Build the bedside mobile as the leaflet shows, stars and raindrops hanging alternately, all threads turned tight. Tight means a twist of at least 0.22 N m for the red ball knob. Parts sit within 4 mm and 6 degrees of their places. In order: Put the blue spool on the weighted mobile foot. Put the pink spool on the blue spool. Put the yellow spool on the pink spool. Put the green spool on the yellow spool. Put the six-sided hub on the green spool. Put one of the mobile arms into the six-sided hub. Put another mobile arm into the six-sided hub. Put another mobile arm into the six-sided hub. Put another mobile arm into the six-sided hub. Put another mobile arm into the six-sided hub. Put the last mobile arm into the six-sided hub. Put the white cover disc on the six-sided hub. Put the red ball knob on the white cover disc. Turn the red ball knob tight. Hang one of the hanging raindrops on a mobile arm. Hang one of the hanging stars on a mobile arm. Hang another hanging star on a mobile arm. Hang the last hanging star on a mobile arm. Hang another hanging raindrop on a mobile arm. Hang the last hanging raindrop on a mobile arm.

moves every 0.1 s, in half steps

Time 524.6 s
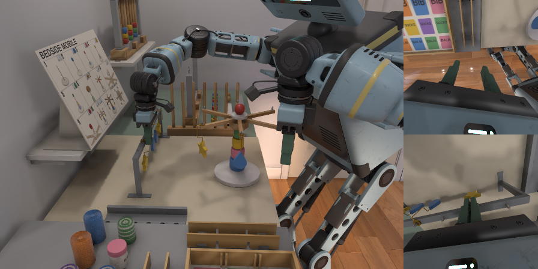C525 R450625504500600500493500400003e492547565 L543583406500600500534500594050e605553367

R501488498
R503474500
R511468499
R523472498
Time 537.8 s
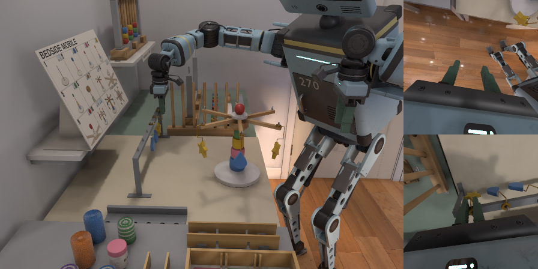C525 R454625577500600500496500400004e506550631 L588583445500600500514500599050e657552419

hold
R500502500
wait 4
R500488500
R503474500
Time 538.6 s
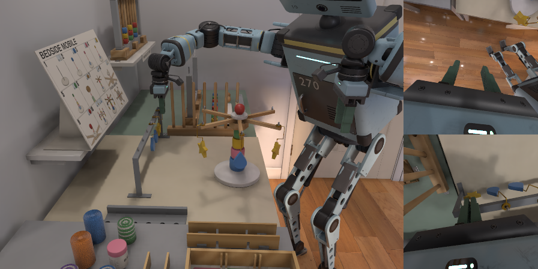C525 R454624577500600500496500400003e506550631 L588583445500600500514500599050e657552419

R514468499
R525470498
R537474497
R546476495500494500500
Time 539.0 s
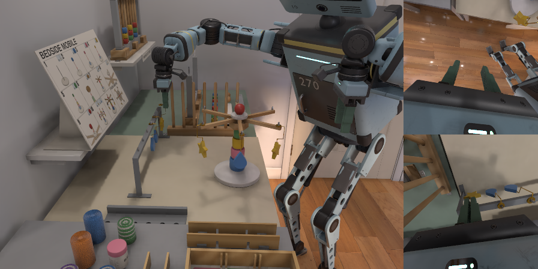C525 R460618576500600500496500400003e507547635 L588583445500600500514500599050e657552419

R567476487500478500500e515482529
R586474477500460500500e513482525
R596472469501448498500e511486520
R598472466501440498500e506488508
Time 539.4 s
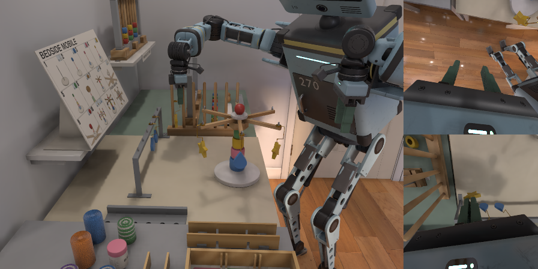C525 R477612572499600500523500403003e510544640 L588582445500600500514500599050e657552419

R598474466501436498500e505486504
R598476463498434499500e503484497
R598474460498432499500
R599476462501432498500
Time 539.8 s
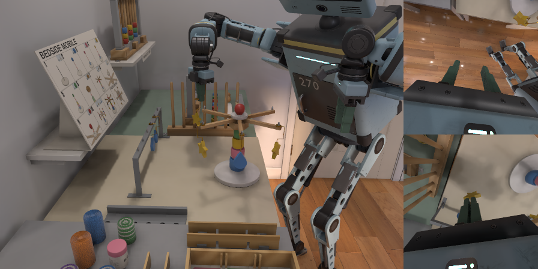C525 R499607564500600499567500426003e511540640 L588583445500600500514500599050e657552419

R598474460501432498500
R598478460500432500500
R595480461500436500500e492472454
R588482463500440497500e493472447
